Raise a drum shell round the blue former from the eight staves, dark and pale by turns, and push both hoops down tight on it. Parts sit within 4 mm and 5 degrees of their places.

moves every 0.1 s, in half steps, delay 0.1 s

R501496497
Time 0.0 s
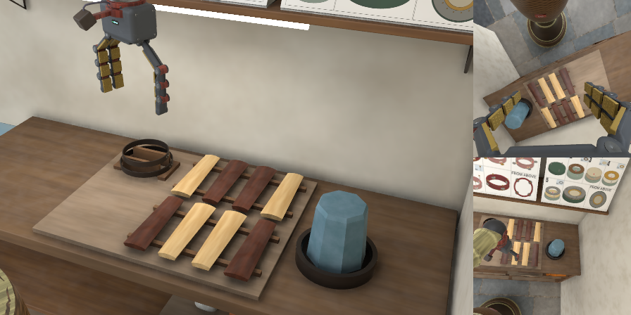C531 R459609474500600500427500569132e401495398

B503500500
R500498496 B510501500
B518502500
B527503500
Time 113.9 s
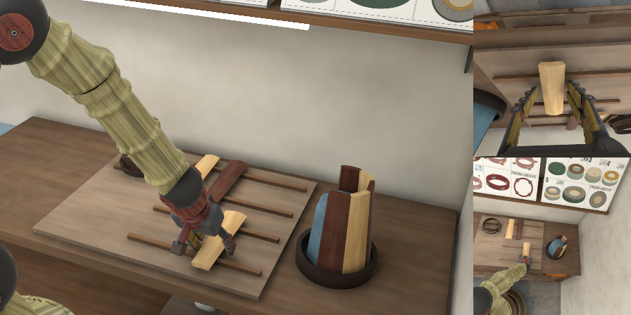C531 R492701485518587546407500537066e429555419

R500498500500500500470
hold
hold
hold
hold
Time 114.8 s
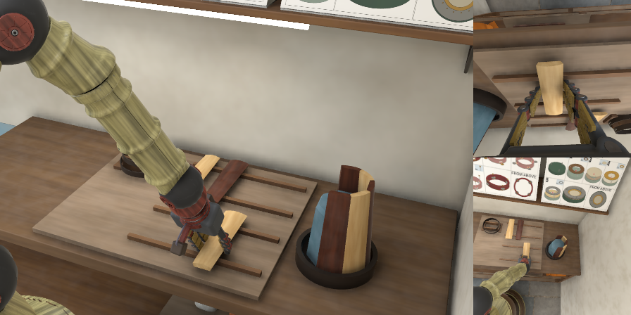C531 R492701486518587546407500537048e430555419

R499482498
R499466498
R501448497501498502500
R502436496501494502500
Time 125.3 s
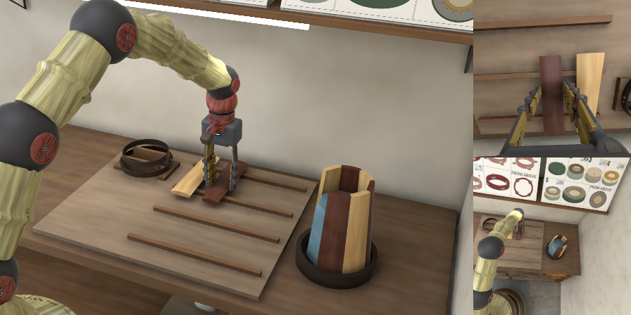C531 R495700548500600500407500537049e447576471

hold
R499488498
R499472498
R503454493498494497500
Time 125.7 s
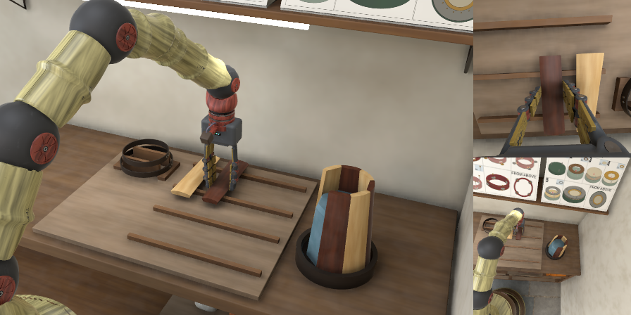C531 R494699548500600500407500537048e447575471

R508444486493486488500
R517438474484474477500
R529432459473464470500
R540434446464460468500
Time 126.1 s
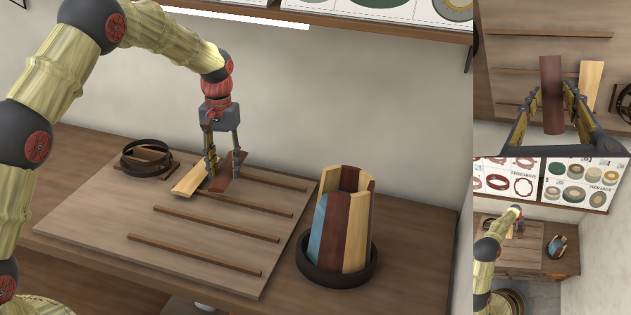C531 R497689545511599493404512524048e444571468

R548440439460458468500
R550448435457456467500
R551452433454456469500
R548458432452458470500
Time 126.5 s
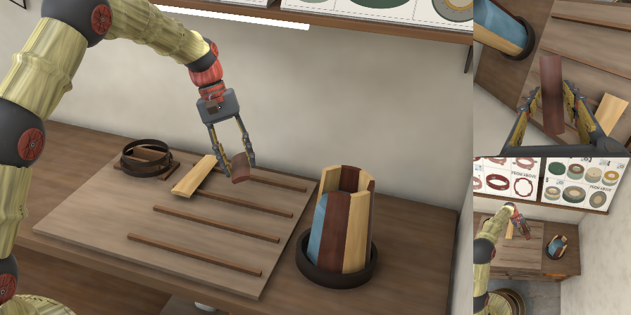C531 R507677533537589474407535488048e439567467

R549464429450460471500
R549470429449460472500
R549474429448462475500
R550478431445464474500
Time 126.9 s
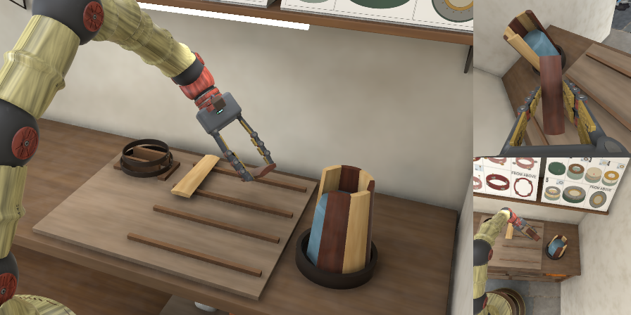C531 R517671519562568461424540449048e436566466

R548482432445466474500
R548488432446468472500
R549492434447470469500
R548498439447474469500
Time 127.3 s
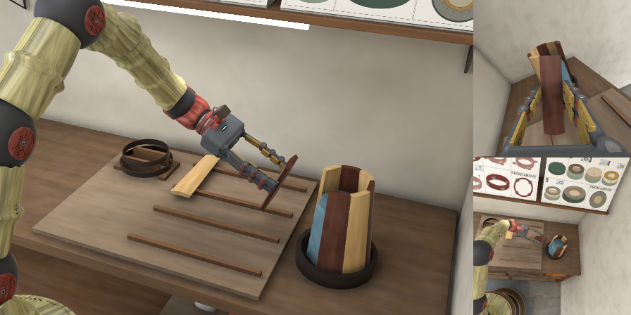C531 R527668505582538457446527420048e436567466

R545504446449480470500
R538508459455484475500
R532508472464490479500
R519506482475496485500
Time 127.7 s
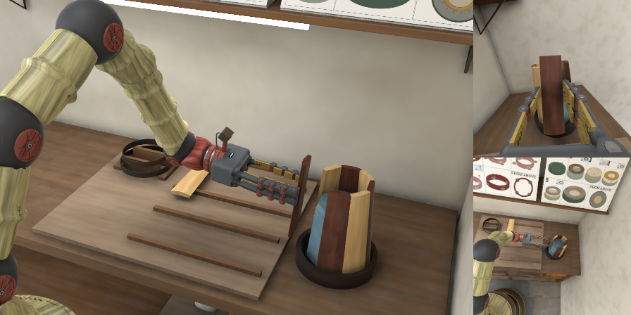C531 R536669495592508462461506408048e442575469

R508502490
hold
hold
hold
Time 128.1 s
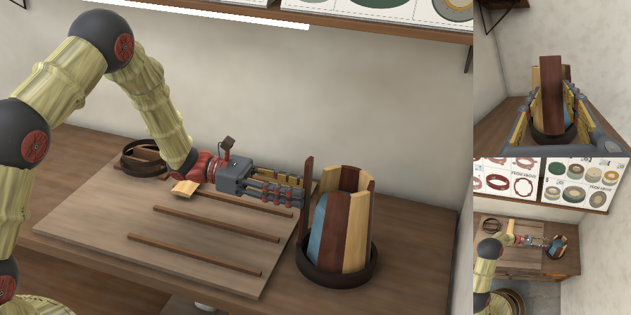C531 R538670494593500462462500407048e446580472

R501498497
hold
R502498496
hold
hold
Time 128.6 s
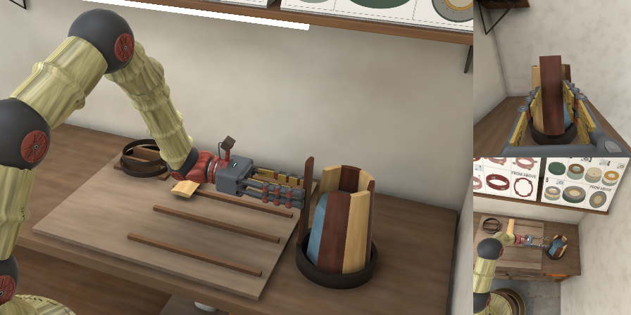C531 R538670494593500462462500407048e446580472

hold
R510500494502498503500
R523504491501498506500
R522506489501498506500
R515512494
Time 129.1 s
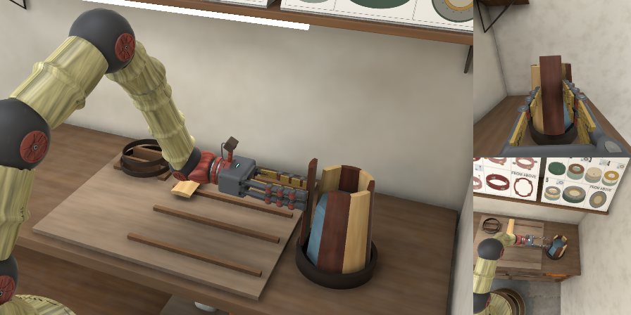C531 R540671493593502463463500407048e447580471

R504516495
R501518497
R499516498
R499512498
